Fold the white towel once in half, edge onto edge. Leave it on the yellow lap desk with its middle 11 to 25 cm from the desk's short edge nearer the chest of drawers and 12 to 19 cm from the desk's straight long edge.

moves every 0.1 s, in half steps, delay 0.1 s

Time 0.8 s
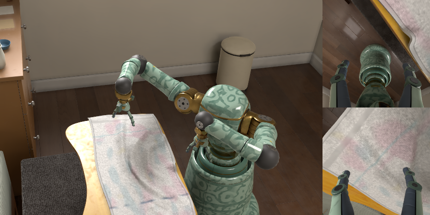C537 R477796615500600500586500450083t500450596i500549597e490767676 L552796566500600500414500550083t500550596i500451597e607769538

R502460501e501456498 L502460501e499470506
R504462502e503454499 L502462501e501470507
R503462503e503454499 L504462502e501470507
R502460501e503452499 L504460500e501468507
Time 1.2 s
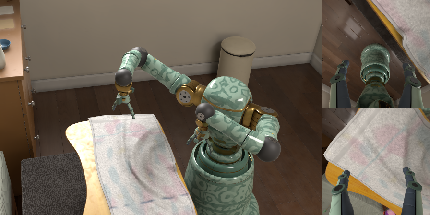C537 R477787615500600500586500450083t500450596i500549597e490757676 L552787566500600500414500550083t500550596i500451597e607761540

R502456501e503450497 L503456499e501466507
R504462502e503454499 L502462501e499468506
R504462502e503454499 L502464501e499468506
R502458501e503450497 L502458501e499466506
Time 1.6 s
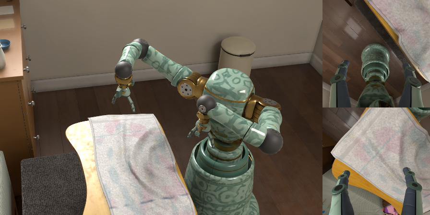C537 R477778615500600500586500450083t500450596i500549597e491747676 L552778566500600500414500550083t500550596i500451597e607754541

R502456501e503450497 L504458502e499466506
R502458501e503452497 L502460501e499466506
R504464502e503454497 L502464501e499468506
R504464502e502456496 L502464501e499470506
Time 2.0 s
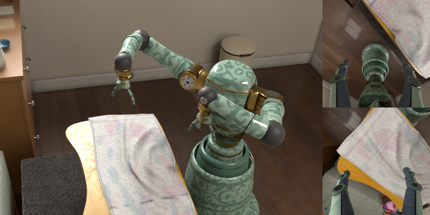C537 R477769615500600500586500450083t500450596i500549597e492737676 L552769566500600500414500550083t500550596i500451597e608746543

R502460501e502454496 L503460499e499468506
R502458501e503452495 L503458499e499466506
R502460501e502454496 L504462502e499468506
R502464501e500456496 L502464501e499470506
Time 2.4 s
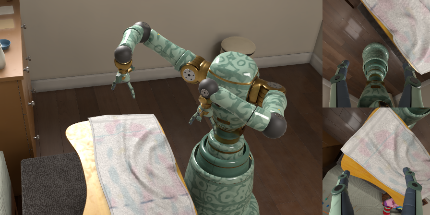C537 R477761615500600500586500450083t500450596i500549597e493727676 L552761565500600500414500550083t500550596i500451597e608738544

R502470501e500458496 L503470499500500500500e500472504
R503480499e500468496 L503480499e499484502
R503490499 L503490499e497496501
Le496504500
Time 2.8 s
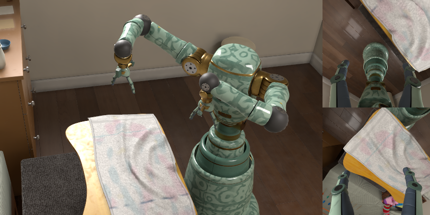C537 R477756614500600500586500450083t500450596i500549597e493719676 L552755565500600500414500550083t500550596i500451597e608733545

R504496502500500500500
hold
hold
R502498501488504508500t500501500i500498500 L498502504499504502500t500499500i500502500
R503500497475510517500t500511500i500488500 L490506507498510504500t500489500i500512500e497490503
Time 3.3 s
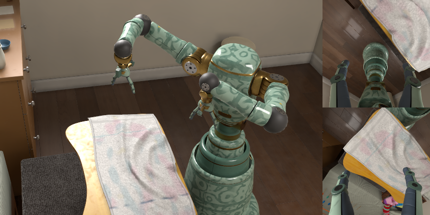C537 R477756614500600500586500450083t500450596i500549597e493719676 L552755565500600500414500550083t500550596i500451597e608733545

R502506490463514523500t500512500 L484512510496514505500t500488500i500512500e494488504
R501510483454518527500t500511499i500490499 L481516513494518508500t500489500i500511500e489488506
R502516468452522526500t500507499i500490499e474638499 L474522514493524510500t500492500i500511500e488490503
R501518454457526522500t500506500i500489500e481616476 L471526515492526512500t500494500i500511500e485500504
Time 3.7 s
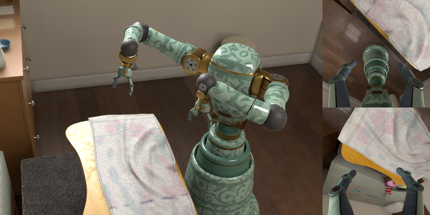C537 R476757612483595475581499441064t500462597i500537597e490735682 L548758567496600497419498559064t500538597i500463597e606731546

R499520460470526512500t500505500i500495500e492546483 L474524512493524510500t500495500i500510500
R499516464484520506500t500505500i500495500e492508483 L479518512494520508500t500495500i500504500
R498516466490518502500t500506500i500496500e487530461 L482516511494518508500t500494500i500503500
R497520454497520497500t500498500i500495500e482570421 L476520513494522508500t500502500i500506499
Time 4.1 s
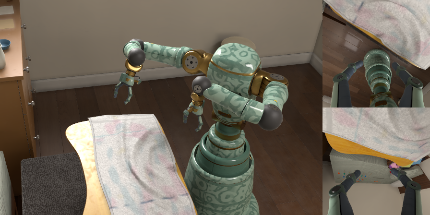C537 R475761602467585458569492428048t500469596i500529597e487749678 L541764570488599493431496573046t500531597i500474597e603732546

R496526438504524491500t500508499i500481496 L471526515493526510500t500492499i500520495
R495528429512528488500t500503500i500499500e490546379 L468528516492528512500t500497500i500500499
R495530425518528489500e498518382 L468526516490528511500i500495501
R494530422519528491500 L468526516490528511500
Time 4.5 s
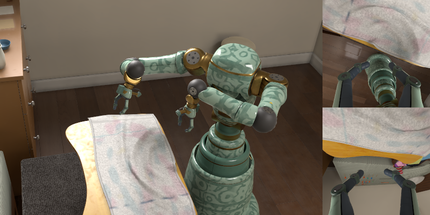C537 R474767589465588467555490417030t500475596i500517595e484762657 L534769573479597491447496584029t500525597i500485595e599735547

R494532422517528492500 L468528516492528512500i500495501
R496530428512526497500 L473526516492526512500
R496526437506522501500 L476520513493522510500
R499520451501516503500 L482514509495516506500
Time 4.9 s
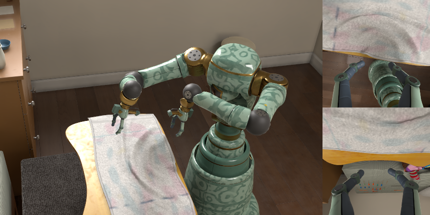C537 R472775570464593487534500406039t500475596i500524597e488764631 L526776576468594490468499595039t500525597i500476597e594740549

R498516466498510504500 L488510508496512505500
R500508480499506502500 L496506505498508504500
hold
L502498501
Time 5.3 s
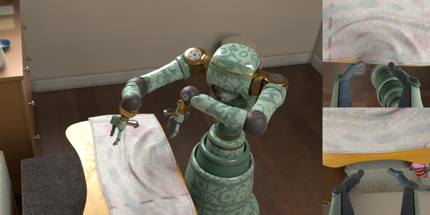C537 R471778564462592490527500404039t500475596i500524597e490764626 L524778577465593491475500597039t500525597i500476597e593741549

hold
hold
hold
L504498500
R505496503 L506496501
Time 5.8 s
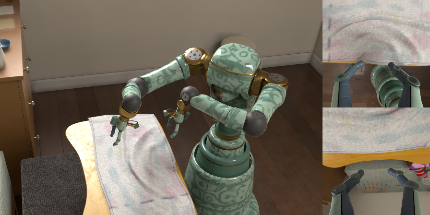C537 R471778564462592490527500404039t500475596i500524597e490764626 L523778577465593491475500597039t500525597i500476597e593741549

hold
hold
hold
R499518497499500502500 L502520496499500502500
R497540492498500504500 L499542493498500504500
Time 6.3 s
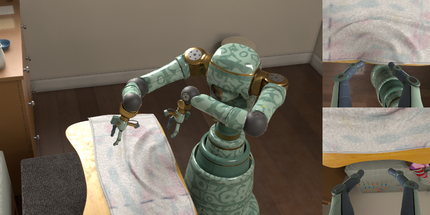C537 R471778564462592490527500404039t500475596i500524597e490764626 L524778577465593491475500597039t500525597i500476597e593741549

R494562489497500505500 L494562489498500504500
R495578487499502506500 L495578487500500504500
R495584487499502506500 L497584488499500506500
R496582489497500505500 L496584489
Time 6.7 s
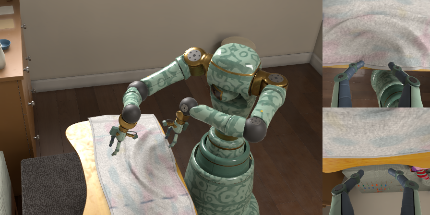C537 R470791561459591489526500404039t500475596i500524597e492770627 L522791575462592491475500597039t500525597i500476597e594749548

R496572494 L497574492498502504500
R499560497499500502500 L500562496
R503546499 L503546499
R503532499 L502532501
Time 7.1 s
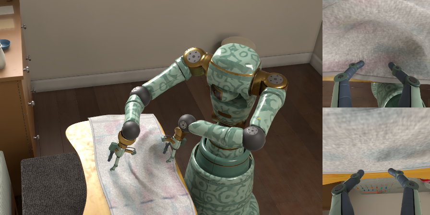C537 R468808559457589488526500403039t500475596i500524597e495776627 L521808573460591490476500597039t500525597i500476597e595759549

R503520499 L502520501
R502510501 L502510501
Rt500501500 L504506502
R502504501 Lt500500499
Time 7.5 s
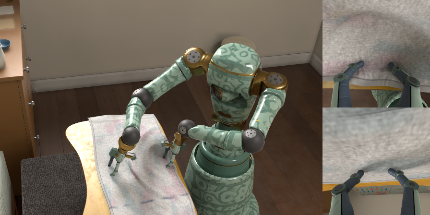C537 R468813559457589488526500403039t500474596i500524597e496778627 L521813573459591490476500597039t500525597i500475597e594762550

hold
hold
Rt500505500i500495500 Lt500495500i500505500
Li500505501
hold
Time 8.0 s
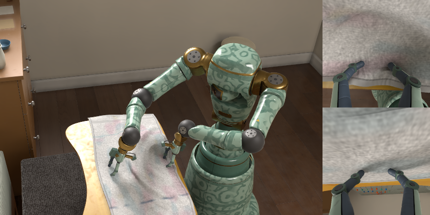C537 R468813559456589488526500403036t500476596i500523596e496778627 L522813573459591490476500597036t500523596i500476596e594762550

Rt500505500i500496500 Lt500496501
Ri500496500 Lt500496501i500505501
Rt500505500 Lt500495500i500500501
Ri500496500 Lt500494500
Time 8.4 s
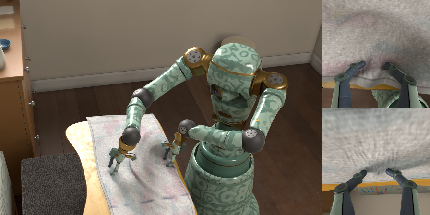C537 R469813559456589488526500403029t500480596i500520596e496778627 L522813573459591490476500597029t500519597i500478596e595762550

Rt500504501i500496501 Lt500494500
Rt500504501 Lt500495500
Rt500505500i500496500 Lt500494500
R501504503t500506500i500495500 Lt500494500
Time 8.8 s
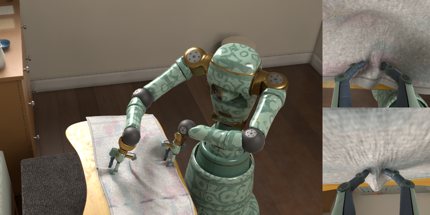C537 R469813559456589488526500403023t500483597i500517597e496778627 L522813573459591490476500597024t500512597i500478596e594762550

Rt500506500 Lt500494500
Rt500505500i500496500 Lt500494499
Rt500505500i500496500 Lt500493499
Rt500505500i500496500 Lt500488494i500517496
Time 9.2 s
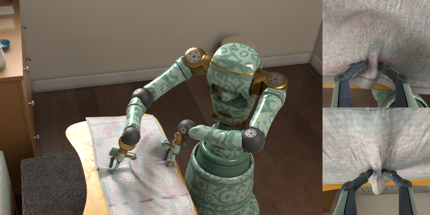C537 R469813559456589488526500403011t500491596i500513596e496778627 L522813573459591490476500597020t500508597i500477596e594762550

Rt500504500i500496500 Lt500479486i500532486
Rt500504500 Lt500472477i500539474
Rt500504501i500496501 Lt500478482i500531478
Li500531479
